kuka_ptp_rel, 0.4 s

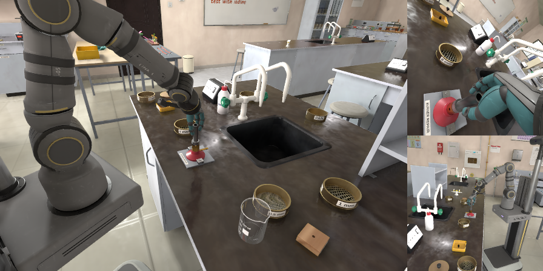R joints 12 5 -5 129 51 22 -73, 448 -59 120, -2 0 -100, 98 19 -2, 29, tips 12 18 104, 20 60 105, 6 60 105. Torso joints 570. Camera -61 -490 503, 68 52 -52, 62 -78 2

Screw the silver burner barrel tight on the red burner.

PTP_REL {A1 5.19, A2 14.89, A3 1.26, A4 -20.57, A5 -11.88, A6 33.16, A7 -29.39}
